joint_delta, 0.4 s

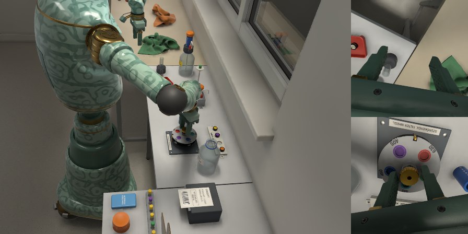R joints 84 71 -114 120 -133 74 -153, 342 -332 83, 1 0 -100, -15 99 0, 38. L joints 106 69 -117 137 -126 91 -139, 320 279 197, 0 1 -100, 0 100 1, 70. Torso joints 385. Camera -139 -1187 1004, 34 67 -66, 92 -38 8

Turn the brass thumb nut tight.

R491500510500496505556462
